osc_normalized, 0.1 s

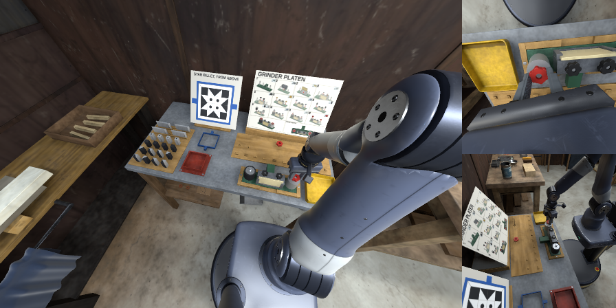R 381 -37 100, 0 0 -100, -20 98 0, 33. Base. Camera 12 170 703, 57 13 -81, 22 -97 0

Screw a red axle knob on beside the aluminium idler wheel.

[0.000, 0.000, 0.000, 0.000, 0.000, -0.015, 0.50, 0.000, 0.000, 0.000]
